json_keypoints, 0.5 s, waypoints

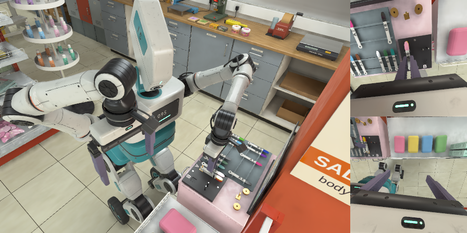R 336 -285 307, 0 0 -100, 0 -100 0, 128. L 408 39 58, 0 0 -100, 16 -99 0, 10. Base. Camera 645 -452 785, -51 54 -67, 69 72 6
{"right": {"points": [336.4, -284.6, 426.9, 336.5, -210.6, 306.9, 336.4, -358.6, 306.9]}, "left": {"points": [408.5, 39.0, 178.4, 410.5, 24.2, 58.3, 405.8, 54.2, 58.4]}, "base": [0.0, 0.0, 0.000]}

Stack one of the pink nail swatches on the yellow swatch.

{"right": {"points": [336.4, -284.6, 426.8, 336.5, -210.5, 306.8, 336.4, -358.5, 306.8]}, "left": {"points": [408.2, 39.3, 157.6, 409.6, 29.3, 37.6, 406.4, 49.5, 37.6]}, "base": [-0.1, 0.0, 0.000]}
